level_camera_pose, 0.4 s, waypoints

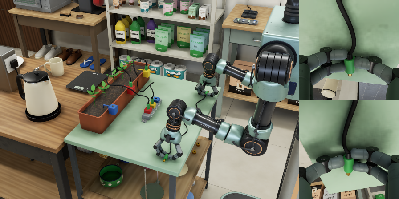R 286 1007 1558, -1 98 22, -90 -11 43, 8, tips 0 -14 128, 12 10 129, -12 11 130. L 51 1008 1071, -18 98 -12, 90 11 -43, 8, tips 0 14 127, 12 -9 129, -12 -11 130. Base. Camera 1827, -1 55 83, 100 2 0
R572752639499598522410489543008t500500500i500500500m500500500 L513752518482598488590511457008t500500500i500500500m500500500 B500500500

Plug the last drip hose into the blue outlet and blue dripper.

R570748639497598520411489544000t500520487i500483490m500481488 L512748519483598490590511458000t500480487i500517490m500518489
